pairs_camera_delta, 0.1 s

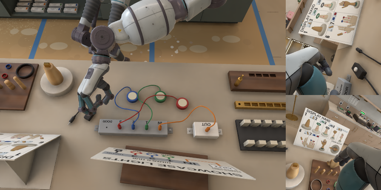R -458 -311 738, 0 48 88, -42 80 -44, 119, tips 21 -14 152, 30 130 154, 6 130 155. L -154 52 821, 31 82 48, 61 -56 56, 24, tips 24 -27 133, 25 -89 136, 9 -54 92. Camera 820, 0 -48 -88

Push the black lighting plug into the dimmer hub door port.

R: position x=+0 y=+0 z=+0 | L: position x=-28 y=-2 z=+3 rotation rx=+5.2 ry=-14.7 rz=-1.6 grip=+1 thumb thumb_x=+0 thumb_y=+0 thumb_z=+0 index index_x=+0 index_y=+0 index_z=+0 middle middle_x=+0 middle_y=+0 middle_z=+0
